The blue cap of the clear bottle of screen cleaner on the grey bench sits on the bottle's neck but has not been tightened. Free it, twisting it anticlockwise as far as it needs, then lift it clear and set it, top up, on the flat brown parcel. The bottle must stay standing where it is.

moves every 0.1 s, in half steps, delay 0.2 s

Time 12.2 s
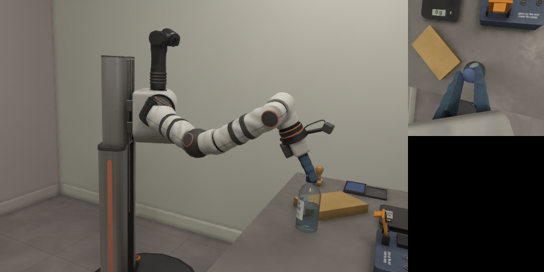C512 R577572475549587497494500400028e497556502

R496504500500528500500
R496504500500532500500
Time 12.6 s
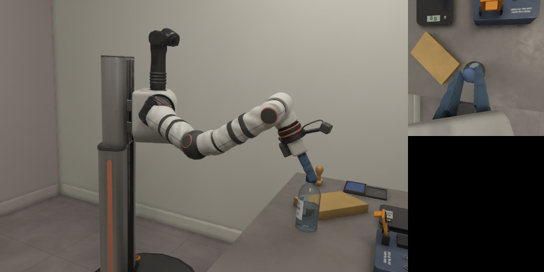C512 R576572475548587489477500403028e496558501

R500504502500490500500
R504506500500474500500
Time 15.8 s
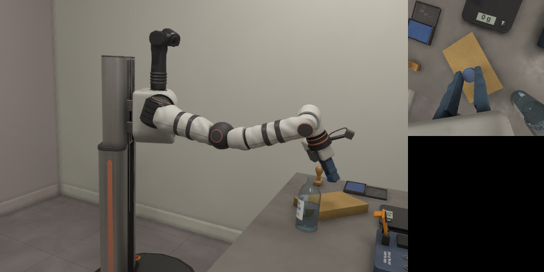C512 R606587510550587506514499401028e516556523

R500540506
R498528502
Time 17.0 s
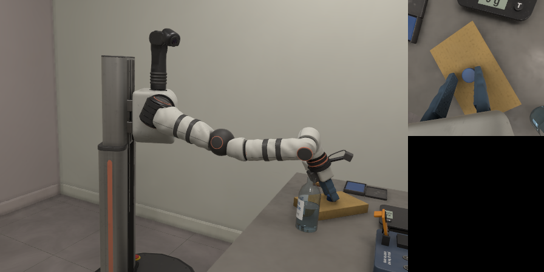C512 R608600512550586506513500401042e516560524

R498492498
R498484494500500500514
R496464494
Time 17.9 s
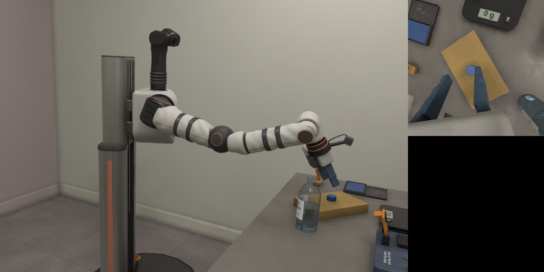C512 R605584511550586506513500401056e516557522

hold
hold
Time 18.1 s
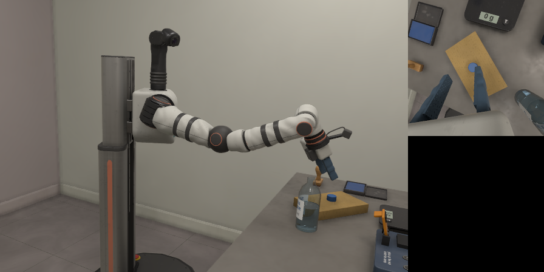C512 R604581512550586506513500401056e515557522

hold
hold
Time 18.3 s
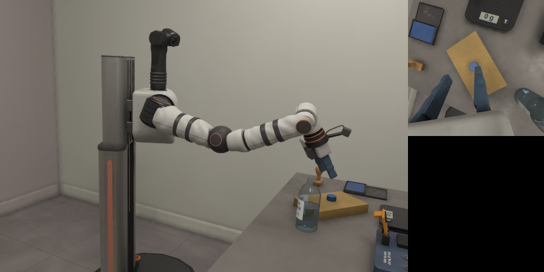C512 R604581511550586506513500401056e515557522

hold
hold
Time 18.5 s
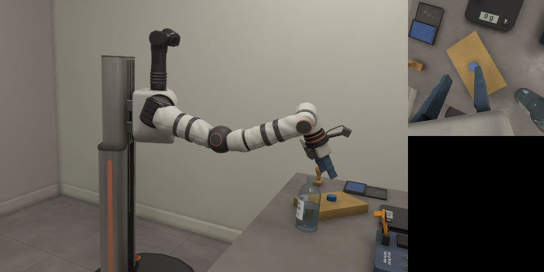C512 R604581511550586506513500401056e515557522

hold
hold
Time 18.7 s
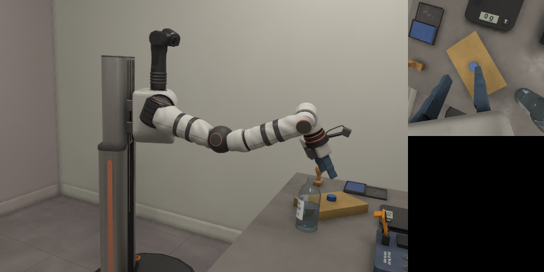C512 R604581511550586506513500401056e515557522

hold
hold
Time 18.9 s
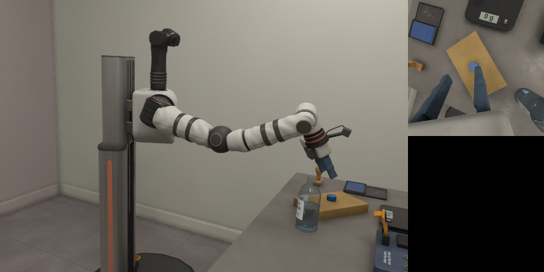C512 R604581511550586506513500401056e515557522

done
